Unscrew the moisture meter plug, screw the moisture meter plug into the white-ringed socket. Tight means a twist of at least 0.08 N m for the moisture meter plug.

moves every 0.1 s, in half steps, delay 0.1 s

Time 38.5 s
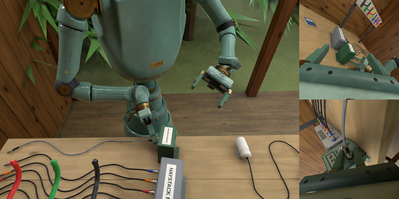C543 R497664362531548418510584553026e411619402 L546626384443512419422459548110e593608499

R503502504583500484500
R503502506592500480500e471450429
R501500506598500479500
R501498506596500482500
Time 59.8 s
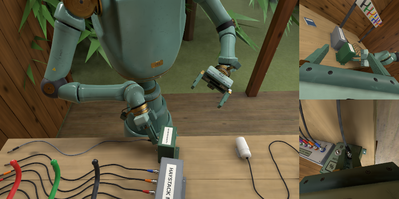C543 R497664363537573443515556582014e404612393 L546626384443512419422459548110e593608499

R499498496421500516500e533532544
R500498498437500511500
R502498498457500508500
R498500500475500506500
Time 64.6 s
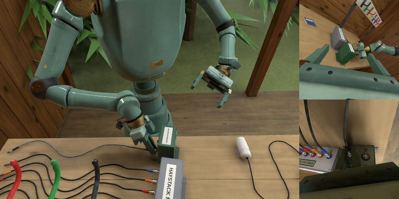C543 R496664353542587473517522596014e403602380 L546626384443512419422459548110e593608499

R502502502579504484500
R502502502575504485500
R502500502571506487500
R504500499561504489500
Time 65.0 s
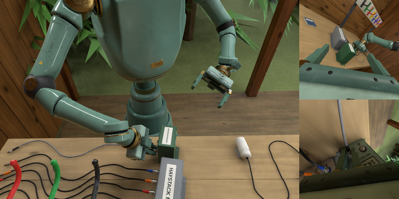C543 R496664354552581526516461591014e406596373 L546626384443512419422459548110e593608499

R504500499553504490500
R504498499539504492500
R504500497526502496500
R500500498514502498500
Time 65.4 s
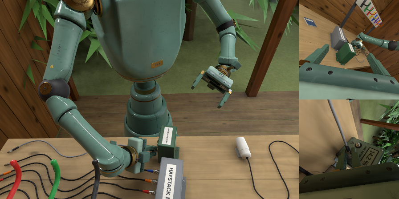C543 R496664354558560555512427567014e418600371 L546626384443512419422459548110e593608499

R494500499
hold
hold
R494500499
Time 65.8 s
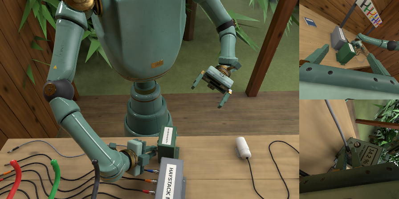C543 R496664354560555558511422562014e420600371 L546626384443512419422459548110e593608499

hold
R494500499500500502512
R496500499492500503500
R500500500478500503500
R500502500463500508500
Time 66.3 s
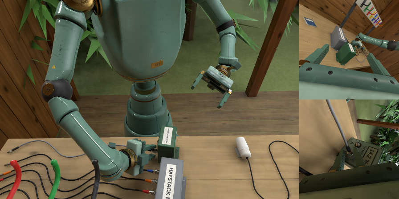C543 R495664354559559556513425565026e419600371 L546626384443512419422459548110e593608499

R500502500447500512500
R498502498433500514500
R498502498423500515500
R500500498419498516500e462496518
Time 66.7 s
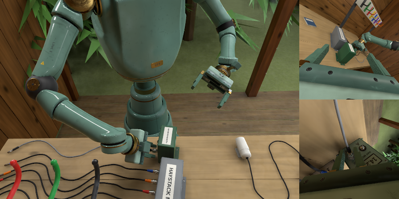C543 R495665354552581525518461590026e407596372 L546626384443512419423459548110e593608499

R502498498419498516500
R501500496419498516500
R499500494414498517500
R499498492408500518500
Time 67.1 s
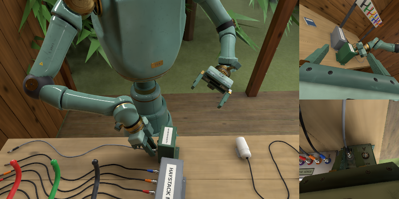C543 R495665353542587474517521596026e402599377 L546626384443512419423459548110e593608499

R499496492407502516500
R499496496412502517500
R500496498421500516500
R500496498433500514500
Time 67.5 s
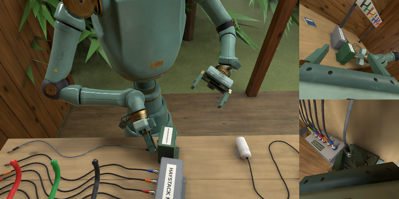C543 R495664352534557425512576564026e406612391 L546626384443512419422459548110e593608499

R498498500451502511500
R498500500469502507474
R498500500494500501500
R498502500520500497500
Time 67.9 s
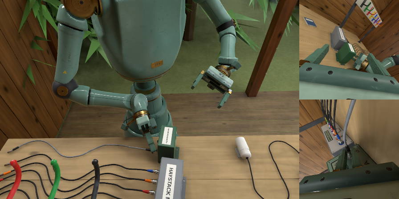C543 R495663352531534411507592537014e411617398 L546626384443512419422459548110e593608499

R498504500544500494500e480478475
R498504500559502489500
R498506500571502485500
R498506502581502484500e473450441
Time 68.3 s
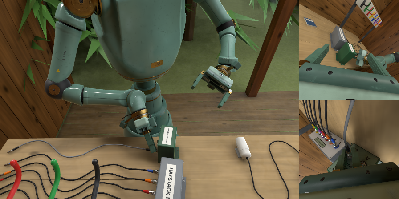C543 R495664352534561428513572568014e407613393 L546626384443512419422459548110e593608499

R498506502586502483500
R499506504590502483500
R497504505584502483500
R497504505579504484500
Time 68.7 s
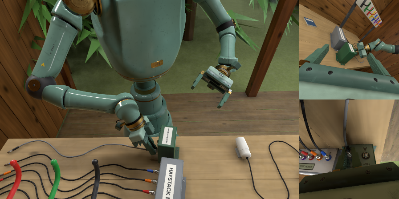C543 R496664353544588481517513598014e402601379 L546626384443512419422459548110e593608499

R496502503577506487500e517488477
R496502503579504486500e535514491
R498500502575504487500
R498500502567504488500
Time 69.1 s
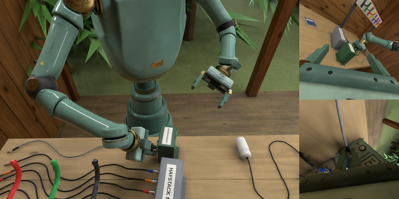C543 R496664354554578532516453587014e406597373 L546626384443512419422459548110e593608499

R500500502553502490500
R500498500539502492500
hold
R498500500494500503500
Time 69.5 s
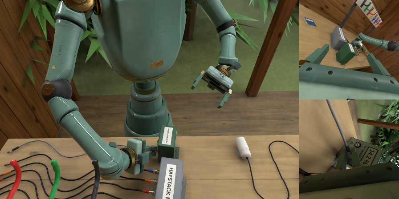C543 R496664354560557557511424564014e418601371 L546626384443512419422459548110e593608499

R498502498473500508512
R498504498453500511500
R498504498439500513500
R498502498427500515500
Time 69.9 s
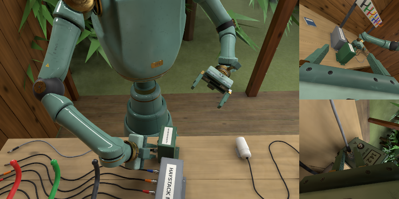C543 R496665354555573540516444581026e412599372 L546626384443512419422459548110e593608499

R498500498421498516500
R500498498419498516500e471506522
R500498498421498514500
R501500496415498515500
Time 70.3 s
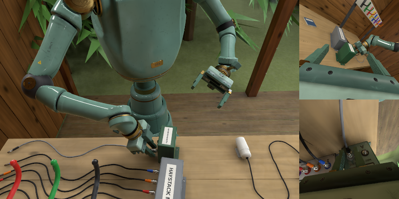C543 R495665354546589492519499598026e403597375 L546626384443512419423459548110e593608499

R501500494408500518500
R499496492408502518500
R499496494410502517500
R497498496417500516500
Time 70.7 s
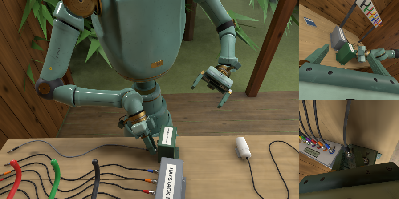C543 R495664352536570439515561578026e404608387 L546626384443512419422459548110e593608499

R498496498427500515500e531538544
R498498498443502512500
R500498500461502508474
R498500500486500504500
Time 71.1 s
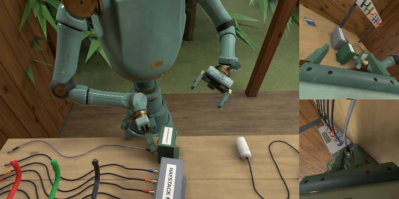C543 R495663352531537412508591541024e410616397 L546626384443512419422459548110e593608499

R498502500510500499500
R498502500534502495500
R498504500553502490500
R498506502567500488500e471464458
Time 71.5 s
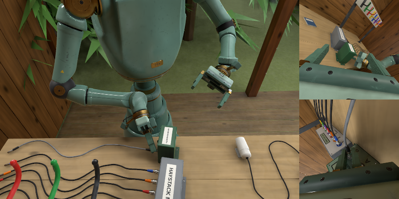C543 R495663352532548418510584553014e409616397 L546626384443512419422459548110e593608499

R498506502577500485500
R499506504584502483500
R497506505590502483500
R497504505588502483500
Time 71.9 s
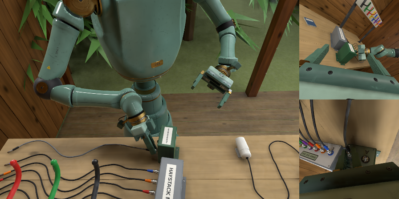C543 R496664353540582460516537591014e403607385 L546626384443512419422459548110e593608499

R497504505581504484500
R497502505577506487500
R496502503579504486500e530502483
R498500502581504486500
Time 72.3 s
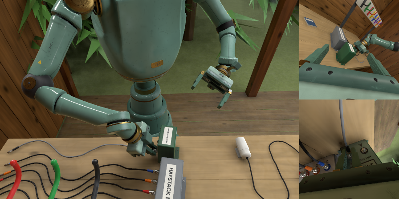C543 R496664354550585514517474595014e403596374 L546627384443512419422459548110e593608499

R498500502573504487500
R498498502559502489500
R498498500541502492500
R500498500528502496500
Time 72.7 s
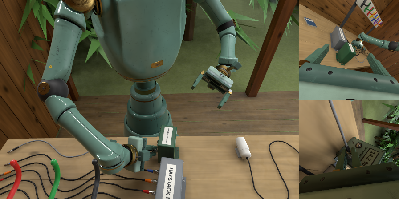C543 R496664354558561553512429569014e415600372 L546626384443512419422459548110e593608499

R498498500514502498500
hold
hold
hold
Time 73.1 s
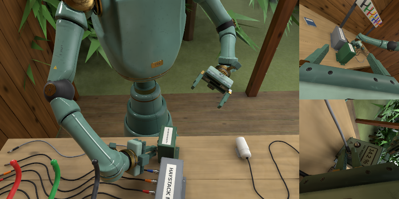C543 R496664354560555558512422562014e420601372 L546626384443512419422459548110e593608499

R498500500488500504512
R498502500475500506500
R498502500459500510500
R498502498445500512500
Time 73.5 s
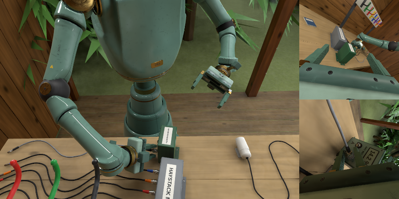C543 R496664354558564550514431571026e416600372 L546626384443512419422459548110e593608499

R498502498431498514500
R499502496421498516500
R500500498419498516500e465502521
R500498498419498514500
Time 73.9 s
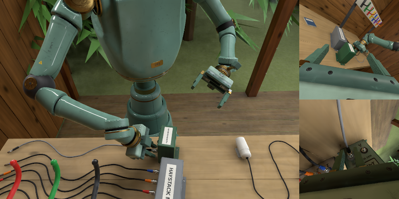C543 R495665354549587510518479596026e405596374 L546626384443512419423459548110e593608499

R499500494415500515500
R501498494410500517500
R501496492406500518500
R499496494408502518500
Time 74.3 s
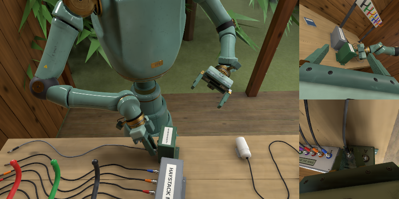C543 R496664353540580455516542589026e402604383 L546626384443512419422459548110e593608499

R497498496416502517500
R498498498425502515500
R498498498439502513500e531528532
R498498500455500511500
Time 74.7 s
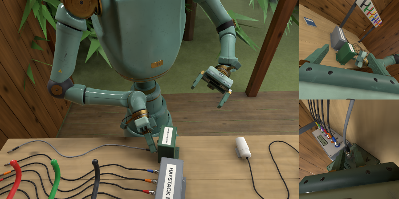C543 R496664352532546417510585551026e408615396 L546626384443512419422459548110e593608499

R500498498477500505474
R498502498502502500500
R498502500528502496500
R498504500547500491500
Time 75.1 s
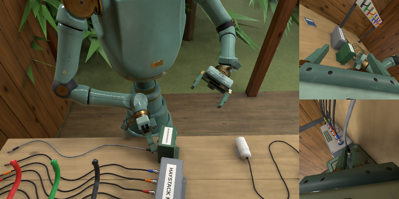C543 R496663352531538413508590543014e411617398 L546626384443512419422459548110e593608499

R498506500563500489500
R498506500575502485500e472460450
R498506502583502484500
R499506504588502483500
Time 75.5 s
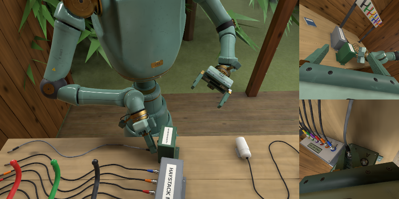C543 R496664352537573442515557581014e405611391 L546626384443512419422459548110e593608499

R499506504588502483500
R497506507584504483500
R497504505583504486500
R497504505581504486500e528498482
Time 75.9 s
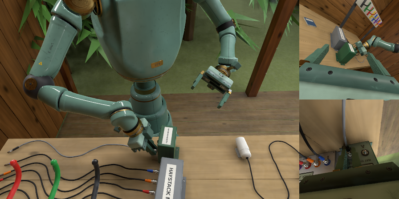C543 R496664353548588498517492598014e402598377 L546626384443512419422459548110e593608499

R499502504581504486500
R499502504573504487500
R501500504563504489500
R500500502547502493500
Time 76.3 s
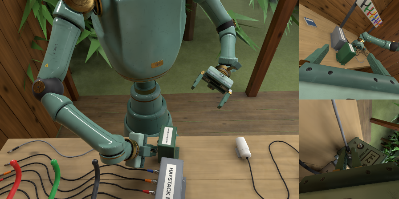C543 R496664354557568546514437577014e411599373 L546627384443512419422459548110e593608499

R500500502532502495500
R500500502506502499500
R498502500482500505512
R498504500461500510500
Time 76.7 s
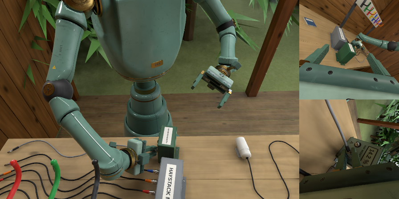C543 R496664354559559555513426566014e419601372 L546626384443512419422459548110e593608499

R498504500445500512500
R498502498433498514500
R497500496423498515500e450490516
R498500498419500516500
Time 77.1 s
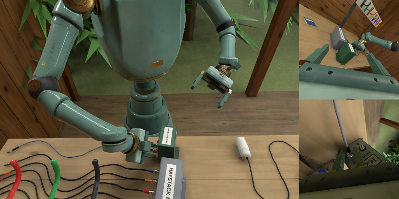C543 R496665354552582524518462591026e408598373 L546626384443512419422459548110e593608499

R500500498419500516500
R501500496416498517500
R501498494410498517500
R501496492406500518500
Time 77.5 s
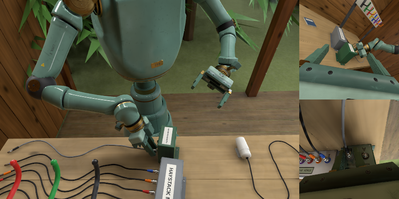C543 R496665353542586471517524596026e402601379 L546626384443512419423459548110e593608499

R499496492408502518500
R497496496416502517500
R498498498423500515500
R498498498437500513500
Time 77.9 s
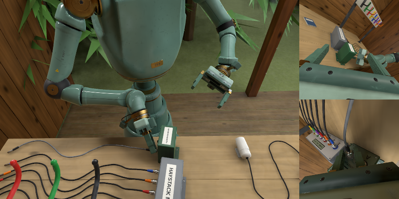C543 R496664352533556424512578562026e406613393 L546626384443512419422459548110e593608499

R498498500453502509500
R498500500475502506474
R498502500500500500500
R498502500524500496500
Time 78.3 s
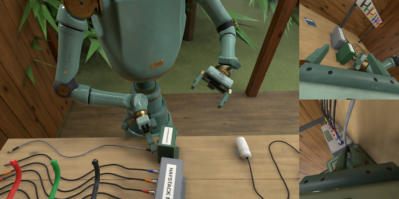C543 R496663352531534411507592538014e411618400 L546626384443512419422459548110e593608499

R498504500546502493500
R498506500561502489500e474472463
R498506500575500485500
R498506502584500483500
